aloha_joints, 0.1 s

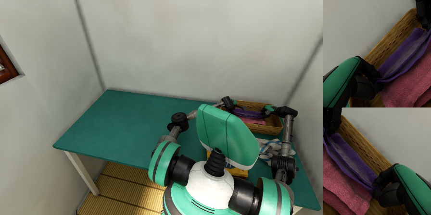R joints 89 16 -19 47 47 -67 -26, 816 -210 858, 20 10 -97, 86 46 23, 0, tips 17 43 123, 22 58 125, 4 55 124, -12 51 122, -28 54 109. L joints 104 12 -74 61 45 -61 45, 783 1 859, 23 -4 -97, -96 14 -23, 1, tips 16 -41 123, 22 -57 126, 4 -56 125, -12 -51 122, -28 -52 109. Torso joints 98. Base. Camera -263 0 1651, 68 39 -62, 47 -88 -4
[1.822, 0.210, -1.297, 1.057, 0.783, -1.065, 0.781, 0.01, 0.016, -0.041, 0.123, 0.022, -0.057, 0.126, 0.004, -0.056, 0.125, -0.012, -0.051, 0.122, -0.028, -0.052, 0.109, 1.559, 0.280, -0.337, 0.815, 0.813, -1.170, -0.447, 0.00, 0.017, 0.043, 0.123, 0.022, 0.058, 0.125, 0.004, 0.055, 0.124, -0.012, 0.051, 0.122, -0.028, 0.054, 0.109, 0.098, 0.000, 0.000, 0.000]

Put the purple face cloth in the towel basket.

[1.823, 0.206, -1.297, 1.051, 0.789, -1.070, 0.772, 0.00, 0.018, -0.063, 0.114, 0.020, -0.042, 0.120, 0.004, -0.049, 0.122, -0.012, -0.051, 0.122, -0.028, -0.053, 0.109, 1.563, 0.279, -0.335, 0.808, 0.816, -1.176, -0.447, 0.00, 0.018, 0.063, 0.113, 0.021, 0.044, 0.120, 0.004, 0.050, 0.122, -0.012, 0.052, 0.122, -0.028, 0.054, 0.109, 0.098, 0.000, 0.000, 0.000]
